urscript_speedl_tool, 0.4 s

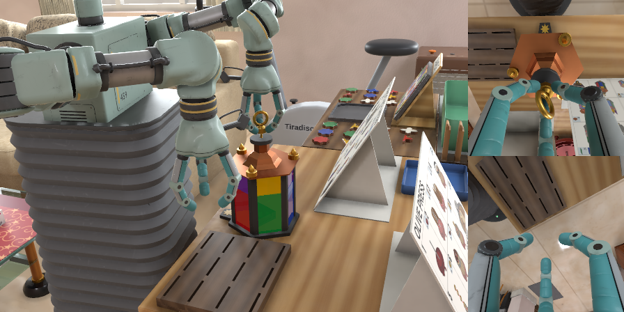R -70 392 734, 0 100 0, 15 0 -99, 44, tips 0 -30 147, 26 15 147, -26 15 147. L 43 390 1068, 0 100 1, -12 -1 99, 20, tips 0 17 146, 16 -9 146, -15 -10 145. Base. Camera 1412, -2 40 92, 100 6 0

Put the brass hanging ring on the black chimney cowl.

speedl(in_tool([0.000, 0.000, 0.000, 0.00, 0.00, 0.00]), a=5) # right
rq_move(175) # right
set_thumb([0.000, 0.000, 0.000]) # right
set_index([0.000, 0.000, 0.000]) # right
set_middle([0.000, 0.000, 0.000]) # right
speedl(in_tool([0.001, -0.001, 0.019, 0.01, -0.01, 0.00]), a=5) # left
rq_move(246) # left
set_thumb([0.000, 0.003, 0.003]) # left
set_index([0.001, -0.002, 0.003]) # left
set_middle([-0.003, -0.003, 0.000]) # left
set_base([0.000, 0.000, 0.000])
